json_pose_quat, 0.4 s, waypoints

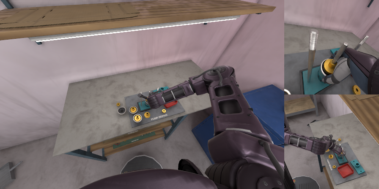R 502 -106 972, 20 27 -94, 79 -61 0, 50, tips 13 7 105, 21 69 105, 5 70 105, -8 34 52, -18 33 47. Base. Head -7 52. Camera 126 -11 1522, 62 -7 -78, -12 -99 0
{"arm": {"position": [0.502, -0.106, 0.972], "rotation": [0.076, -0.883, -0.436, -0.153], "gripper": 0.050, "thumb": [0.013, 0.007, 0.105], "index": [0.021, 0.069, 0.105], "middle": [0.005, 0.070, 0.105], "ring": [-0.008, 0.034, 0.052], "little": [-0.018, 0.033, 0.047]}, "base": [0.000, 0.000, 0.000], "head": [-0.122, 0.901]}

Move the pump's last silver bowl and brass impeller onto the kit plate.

{"arm": {"position": [0.502, -0.106, 0.988], "rotation": [0.075, -0.883, -0.438, -0.153], "gripper": 0.035, "thumb": [0.016, 0.050, 0.092], "index": [0.018, 0.046, 0.100], "middle": [0.005, 0.048, 0.099], "ring": [-0.008, 0.034, 0.049], "little": [-0.018, 0.033, 0.044]}, "head": [-0.115, 0.902]}
